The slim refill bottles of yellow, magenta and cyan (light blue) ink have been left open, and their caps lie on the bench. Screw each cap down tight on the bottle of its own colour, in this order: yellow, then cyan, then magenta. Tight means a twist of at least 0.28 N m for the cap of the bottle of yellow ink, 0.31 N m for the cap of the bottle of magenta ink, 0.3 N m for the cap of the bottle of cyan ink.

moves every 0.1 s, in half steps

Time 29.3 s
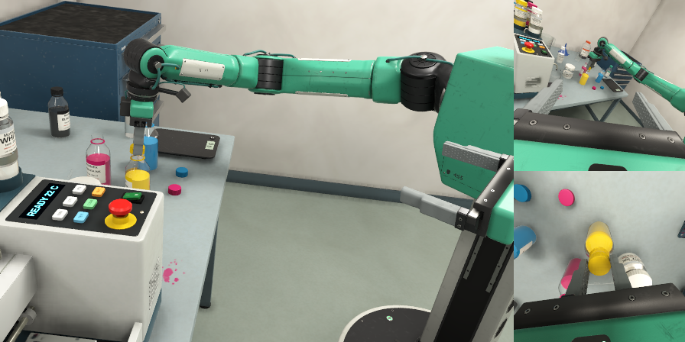C528 R445625498495600499521500402033e518589559 L563567389427507568564473571110e679618341

R506500499505500482500
L504498500
hold
hold
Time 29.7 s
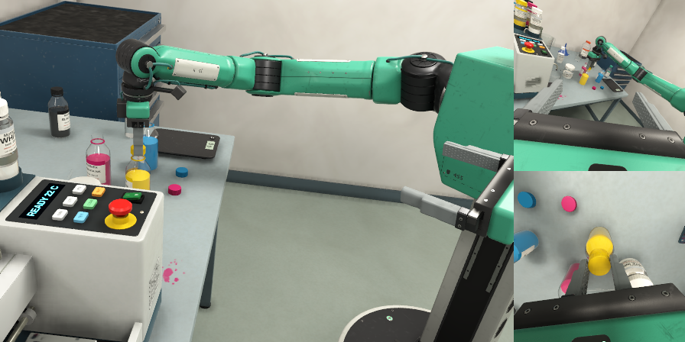C528 R445625498500600500521500402033e517589555 L563567389427507568564473572110e679618341

R503508501500516500500 L488512512498498501486
R503516501500536500500 L471526527496496500500
R503512501500568500500 L455538541495496498500
R501506502501596502500 L446546550495494498500
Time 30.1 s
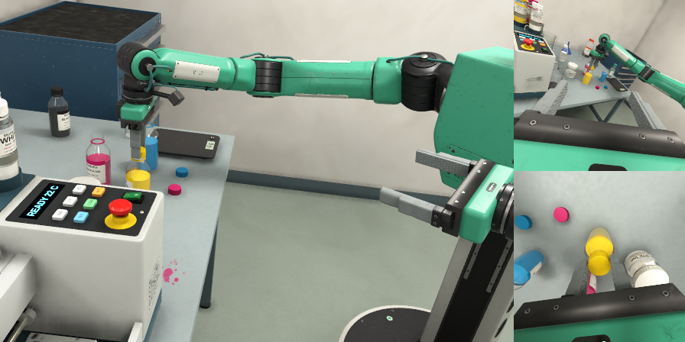C528 R445627498500600499485499401033e517590555 L556574395426510566562475574096e675619342

R501506502503610501500e499516487 L439554553493492499500
R503506501502614499500 L436556557493492499500
R503506501501614502500 L435556559493494499500
R503506501503612501500 L437554558493494499500
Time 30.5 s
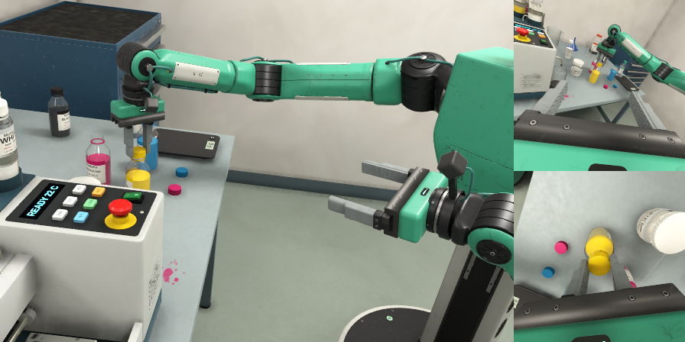C528 R445627498500600499418499443033e517592554 L542586408423514562559478578096e665622347

R503504501502614499500 L436554557491492500500
R503504501502614499500 L436556557491492500500
R503504501503614501500 L436556557493492499500
R503504501503614501500 L436556557494492501500
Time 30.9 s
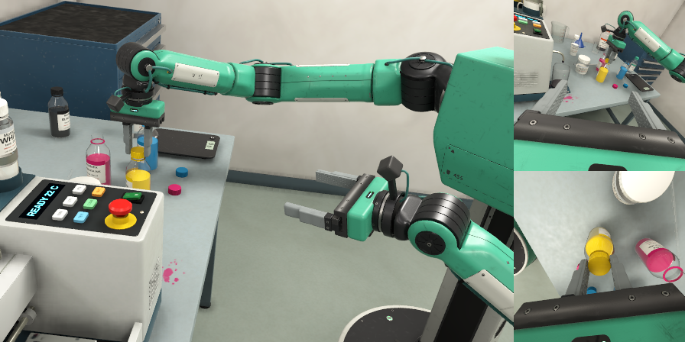C528 R445627498500600500403500523033e517594553 L528598420419518556554483582096e653625354

R503504501500614500500e500520487 L436556557494492501500
R503504501500614500500 L436556557493490499500
R503504501503614501500 L436554557493490499500
R504504500503614501500 L437554558493492499500
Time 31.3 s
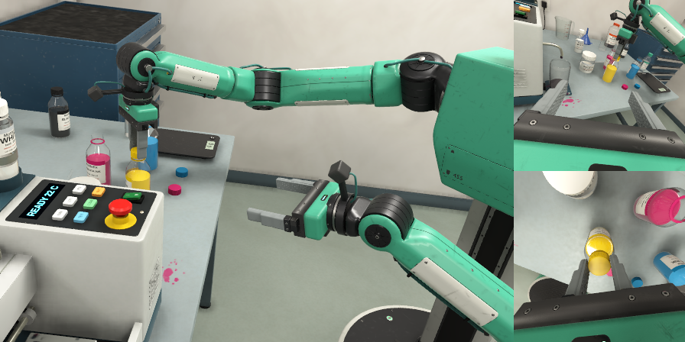C528 R445627498500600500451500587033e517597552 L513610432416520550549488586096e641631366

R504504500502614499500 L436556557493492499500
R503502501502612499500e499500494 L436556557493492499500
R503502501502612499500 L436556557492492502500
R503502501501616502500 L436556557492492502500
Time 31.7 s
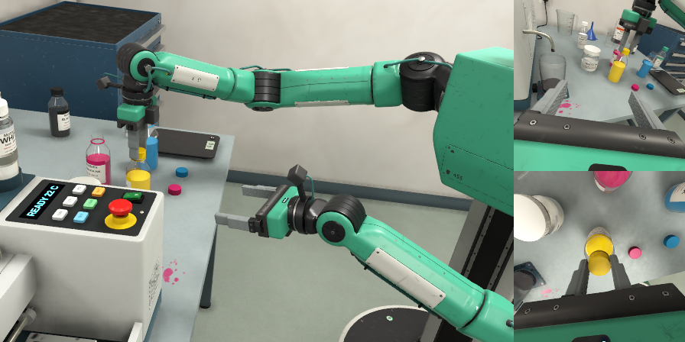C528 R445627498500600499531501595033e517598551 L499623445414523545544493589096e631635382

R503502501501614502500e499498498 L441554552494492501500
R504502503502614499500 L445546548496492500500
R503502501502614499500 L456538538496492500500
R504502500503606501500e498506492 L469528528496494500500
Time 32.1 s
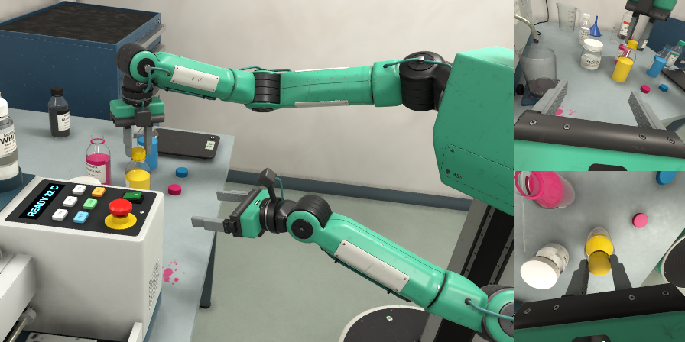C528 R445627498500600500591500542033e517598551 L488632455411525539540496592096e623636397

R504502500503568501500 L485514511
R503502501500526500500
R503500501500506500500
L503498501
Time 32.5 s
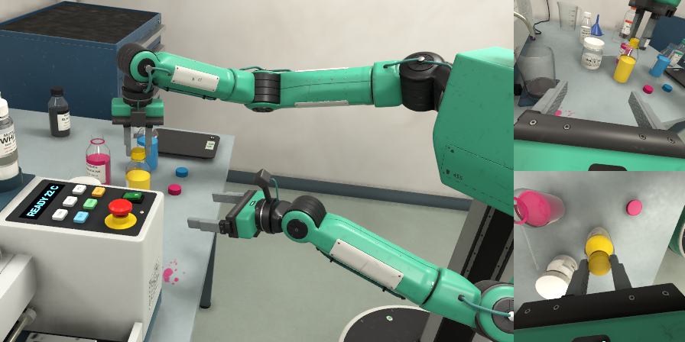C528 R445627498500600500597500522033e517598551 L487634455411525539539497592096e622636400

hold
hold
hold
L504496498
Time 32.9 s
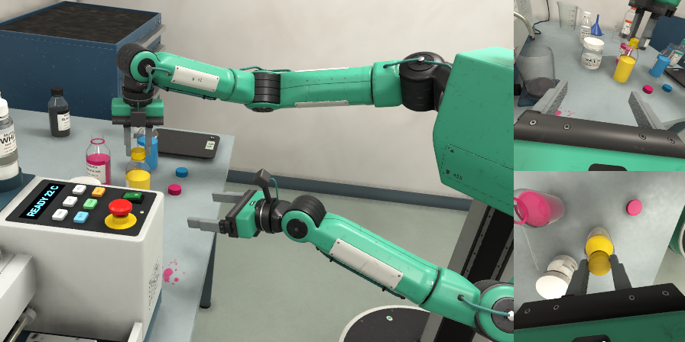C528 R445627498500600500597500522033e517598551 L487633456411525539539497592096e622636400

hold
L504496498
hold
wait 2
Le494486487
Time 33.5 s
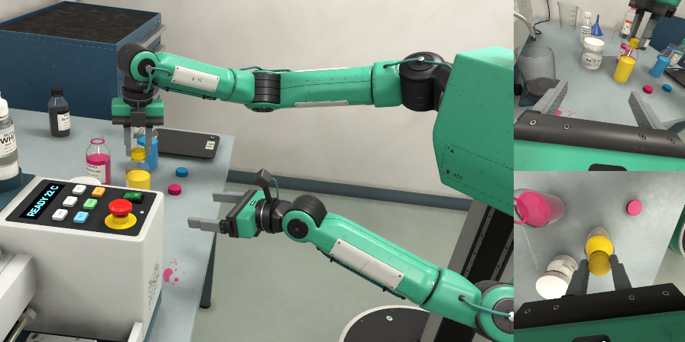C528 R445627498500600500598500522033e517598551 L487633455411525539539497592096e622636400

L504496503e489472472
Le485464463
Le485462463
R503494501500498500500 L501500502e485466474
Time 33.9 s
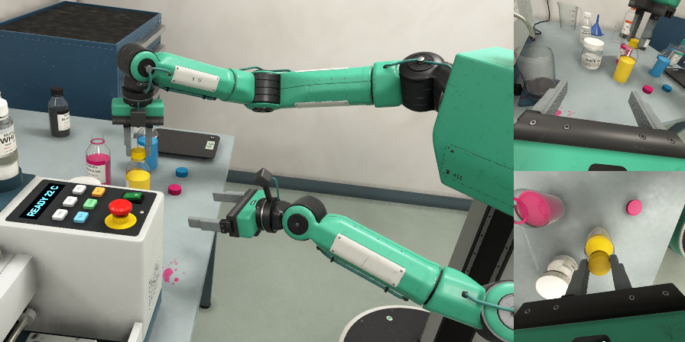C528 R445627498500600500598500522033e517598551 L487633455411525538539497592096e620630393

R503474501500492500500 L494504507e488478497
R506456495500482500500e492470497 L492508511e487492515
R517450481500468500500e490464498 L491508513498498501500e488496521
R529460467500456500500e493468499 L491508513e487498524
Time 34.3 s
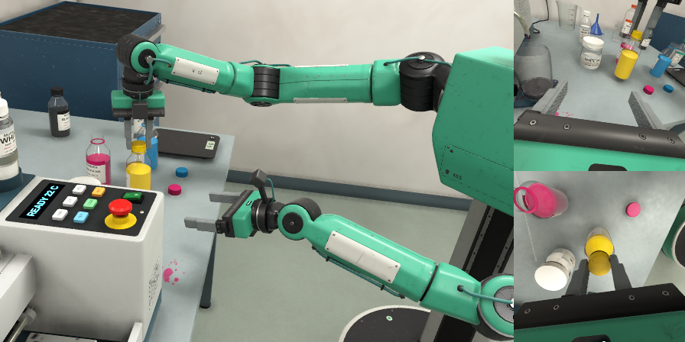C528 R446621497500600500594500535033e516593552 L485635457411525538538497592096e618628394

R540476453500444500500e493480494 L488510512498498501500e487496524
R543490445500440500500e494488492 L488512512497498499500e487496524
R545496441500440500500e495488489 L488510512
R548494442498440501500e492492484 L490510511498498501500
